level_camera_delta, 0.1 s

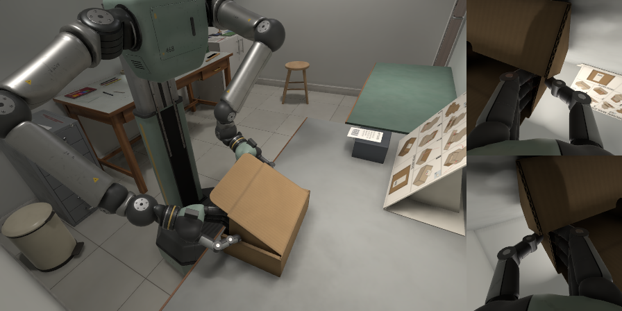R -39 518 396, 94 33 -10, 19 -23 96, 1, tips 0 -10 144, 23 6 146, 0 9 148, -23 10 147. L 71 518 595, 58 34 -74, 71 23 66, 1, tips 0 10 143, 23 -7 147, 0 -9 147, -23 -11 147. Base. Camera 1388, -5 58 81, 100 9 0

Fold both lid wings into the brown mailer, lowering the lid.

R500501501500500500507t500496499i500507500m500505499r500505499 L500501500500500500508t500506500i500494500m500494500r500495500 B500500500
